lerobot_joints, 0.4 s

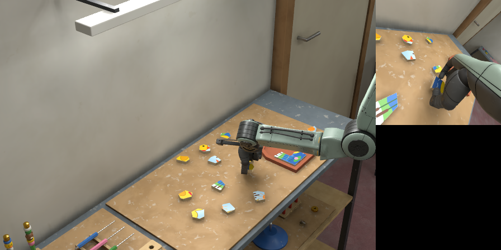R joints -20 5 82 -37 -83 86, 541 45 50, 0 0 -100, 46 -89 0, 18, tips 22 29 129, 23 81 131, 8 52 79, -13 50 71. Torso joints 822. Base. Camera -359 1302 1227, 58 -61 -54, -74 -68 -2
{"j1.pos": -20.4, "j2.pos": 5.2, "j3.pos": 81.8, "j4.pos": -36.7, "j5.pos": -83.5, "j6.pos": 86.2, "grip.pos": 16, "thumb_x.pos": 22.3, "thumb_y.pos": 29.3, "thumb_z.pos": 129.3, "index_x.pos": 22.8, "index_y.pos": 81.2, "index_z.pos": 131.0, "middle_x.pos": 8.1, "middle_y.pos": 52.0, "middle_z.pos": 78.7, "ring_x.pos": -13.4, "ring_y.pos": 49.8, "ring_z.pos": 70.6, "t1.pos": 822.0, "forward.pos": 0.0, "left.pos": 0.0, "turn_left.pos": 0.0}

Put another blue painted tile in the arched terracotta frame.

{"j1.pos": -10.3, "j2.pos": -5.1, "j3.pos": 94.8, "j4.pos": -28.9, "j5.pos": -65.9, "j6.pos": 54.1, "grip.pos": 3, "thumb_x.pos": 22.3, "thumb_y.pos": 34.2, "thumb_z.pos": 127.6, "index_x.pos": 23.9, "index_y.pos": 74.9, "index_z.pos": 128.6, "middle_x.pos": 8.1, "middle_y.pos": 54.3, "middle_z.pos": 75.8, "ring_x.pos": -13.4, "ring_y.pos": 52.2, "ring_z.pos": 66.9, "t1.pos": 822.1, "forward.pos": 0.0, "left.pos": 0.0, "turn_left.pos": 0.0}
